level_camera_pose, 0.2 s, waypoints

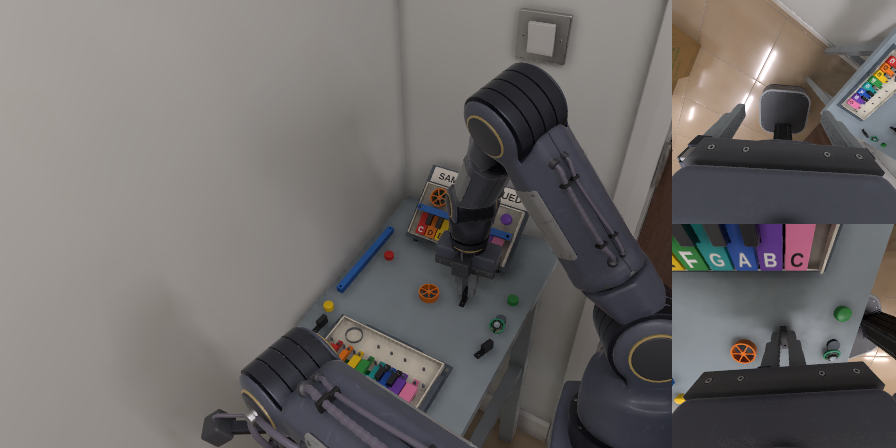R 151 875 730, 0 100 0, 87 0 -50, 11. L -86 637 261, 0 100 0, 14 0 99, 110. Base. Camera 901, -8 68 73, 99 12 0
R538719433500600500587500450011 L479659315500600500514500599110 B500500500

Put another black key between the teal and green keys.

R538719433500600500587500450000
